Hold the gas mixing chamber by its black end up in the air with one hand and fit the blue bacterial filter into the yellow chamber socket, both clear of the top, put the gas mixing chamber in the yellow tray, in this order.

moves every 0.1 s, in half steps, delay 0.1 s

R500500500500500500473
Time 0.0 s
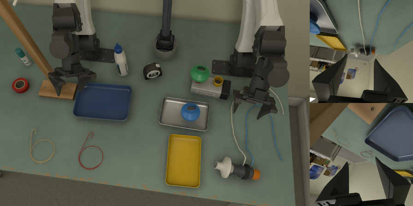C565 R422717363496574433575546547075 L572718340482576437597503476075

R519496490498496496500
R546488476495488491500
R580482460493480486500
R608474452491474480500
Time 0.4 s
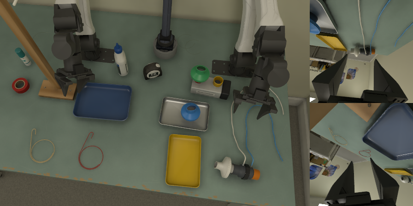C565 R426717361501574433575544550048 L572718340482576437597503476075

R628472453491470477500
R638472461492468475500
R642474472495468475500
R646474481496468476500
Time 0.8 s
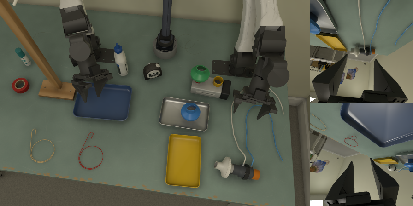C565 R446714355521571432570537561048 L572718340482576437597503476075

R650476492499468476500
R651480503501468477500
R648482516504470477500
R643482525504470477500
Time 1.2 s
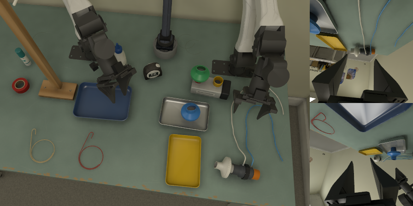C565 R470711354542567439562528573048 L572718340482576437597503476075

R639482532505470478500
R636484540505470478500
R634484549507470479500
R631484559509470479500
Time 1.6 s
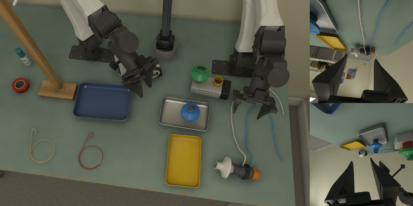C565 R495710361561563451550518585048 L572718340482576437597503476075

R629482570511470481500
R625482581511472481500
R622484588511472483500
R618486593511472483500
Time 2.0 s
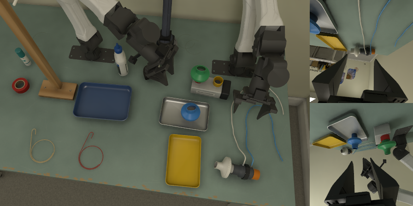C565 R513708372572559464538509592048 L572718340482576437597503476075

R604488584511474486500
R583490566510478488500
R557490544
R534492525504492493500
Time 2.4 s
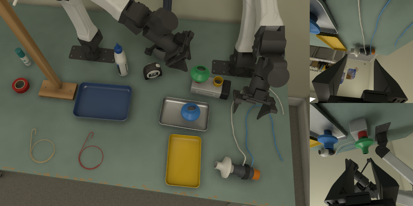C565 R528707385580557478525501597048 L572718340482576437597503476075

hold
hold
R510498503501498498500
R516516503500496500500
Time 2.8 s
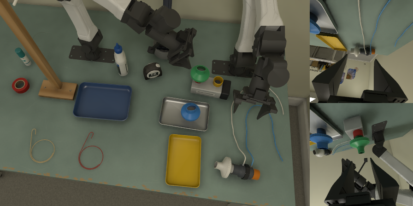C565 R530707387581555480524500597048 L572718340482576437597503476075

R523532501499494502500
R538532495497494497500
R549528491495496496500
R552532491
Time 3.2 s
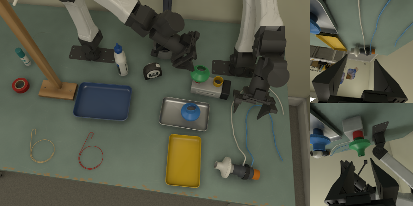C565 R534710386581555481522501597048 L572718340482576437597503476075

R552534491498498499500
R543526492
R536514491498500496500
R525504495
